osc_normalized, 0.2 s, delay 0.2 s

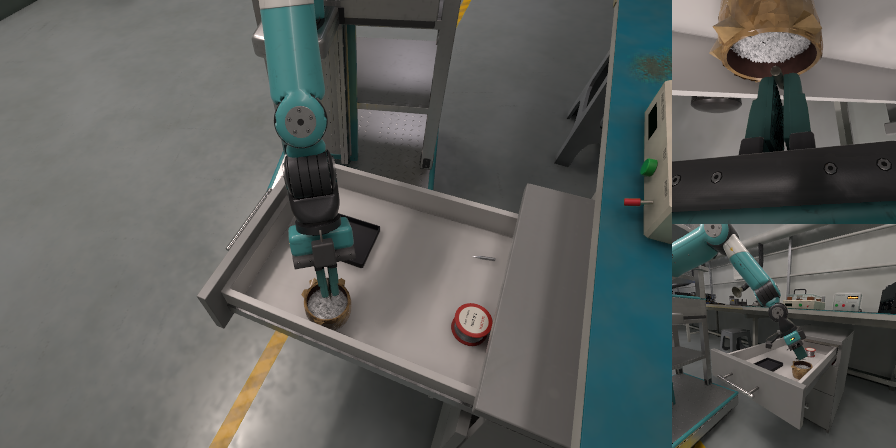R 806 96 86, 48 19 -86, -37 93 0, 5. Camera 1120 208 673, -59 -17 -79, -20 98 -6

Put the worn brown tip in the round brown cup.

[0.000, -0.001, 0.000, 0.000, 0.000, 0.000, 1.00]
